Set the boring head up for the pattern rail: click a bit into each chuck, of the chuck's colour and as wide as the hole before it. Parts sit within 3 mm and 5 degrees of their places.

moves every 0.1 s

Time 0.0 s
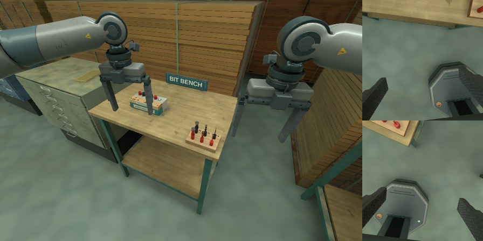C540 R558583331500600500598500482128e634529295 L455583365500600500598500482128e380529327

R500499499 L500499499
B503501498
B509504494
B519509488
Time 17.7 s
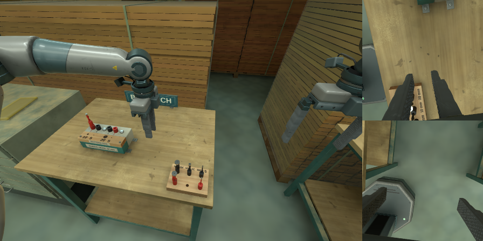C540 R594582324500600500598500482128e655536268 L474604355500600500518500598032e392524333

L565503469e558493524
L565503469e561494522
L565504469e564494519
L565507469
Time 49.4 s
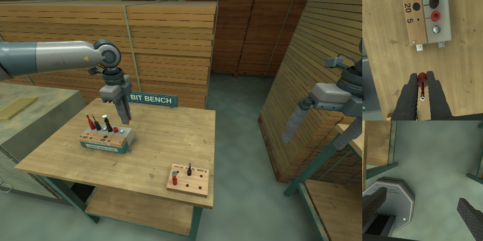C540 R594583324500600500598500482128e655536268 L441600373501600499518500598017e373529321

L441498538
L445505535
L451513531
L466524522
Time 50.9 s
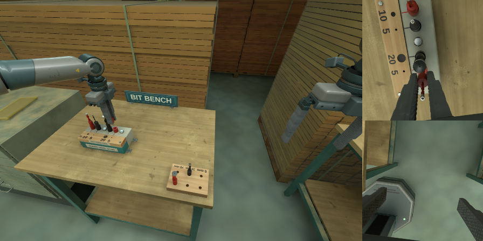C540 R594582324500600500598500482128e655536268 L417616389500600500518500598017e368538319

hold
hold
hold
L501504499
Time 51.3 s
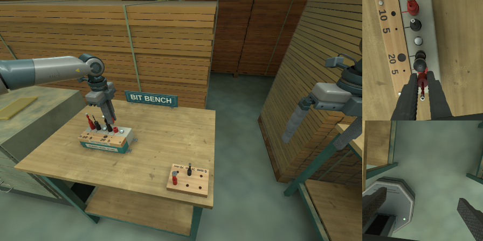C540 R594582324500600500598500482128e655536268 L418616388500600500518500598017e368538319

L501510499
L501514499
L501513499
L500512499
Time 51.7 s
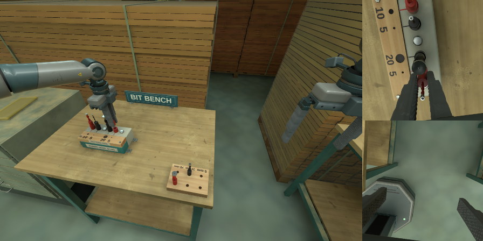C540 R594582324500600500598500482128e655536268 L418620388500600500518500598017e369539320

L500511499
L500510499
L500510499
L500509499
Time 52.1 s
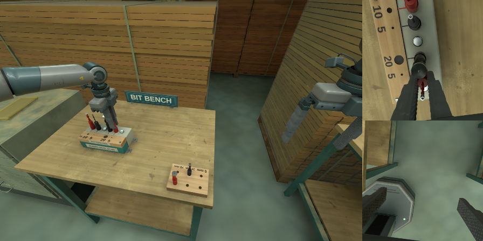C540 R594582324500600500598500482128e655536268 L418624389500600500518500598017e369541320

L500510499
L500509499
L500511499
hold
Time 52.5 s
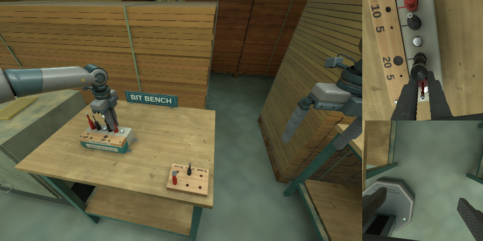C540 R594582324500600500598500482128e655536269 L418625389500600501518500598017e369542321

hold
L500506499500500499500
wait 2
L500503499
L500500499
L501498499
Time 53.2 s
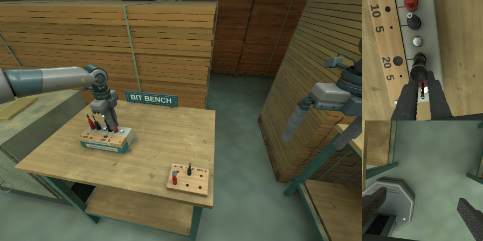C540 R594582324500600500598500482128e655536269 L418625389500600500518500598017e369542321

L501497499
L501496499
hold
hold
L501496499500500500516
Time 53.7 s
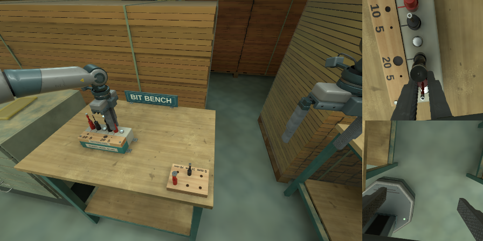C540 R594582324500600500598500482128e655536268 L418625388500600500518500598017e369542320

hold
hold
hold
L499495499
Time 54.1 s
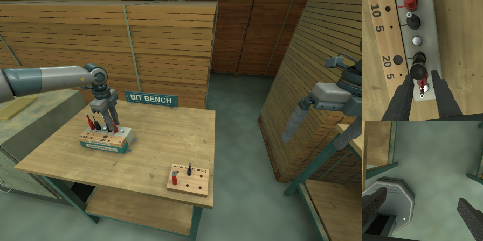C540 R594582324500600500598500482128e655536268 L418625389500600500518500598033e369542320

L499485499
L500470499
L500455499e502481498
L500446497500500500540
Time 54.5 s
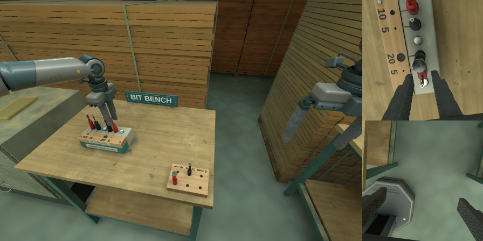C540 R594582324500600500598500482128e655536268 L418614389500600500518500598035e368539319

L500442496500500500540
L499444488500500500540
L498448476500500500540
L497454463500500500538
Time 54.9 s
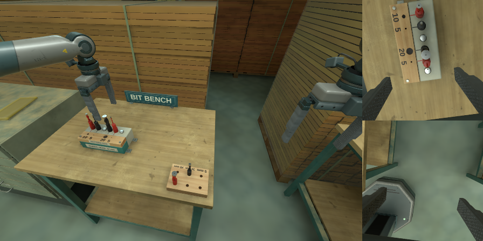C540 R594582324500600500598500482128e655536268 L418596384501600501518499598126e367532316

L496462455e481488475
L495470456
L496478464
L498486475
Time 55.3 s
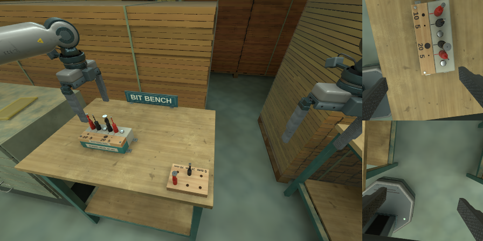C540 R594582324500600500598500482128e655536268 L416587372501600501518499598128e360529308

hold
L500497494
hold
hold
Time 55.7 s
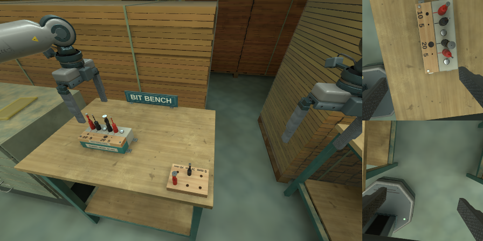C540 R594583324500600500598500482128e655536268 L416585369501600500518500598128e359529306

hold
hold
hold
hold
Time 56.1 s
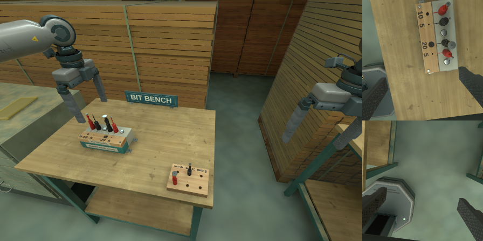C540 R594582324500600500598500482128e655536268 L416585369501600500518500598128e359529306

hold
hold
hold
hold
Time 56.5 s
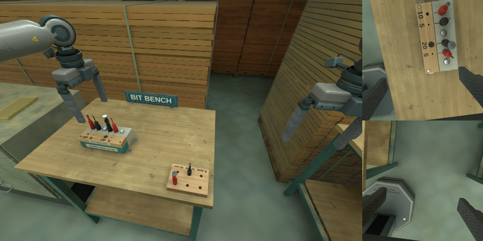C540 R594582324500600500598500482128e655536268 L416585369501600500518500598128e359529306

done
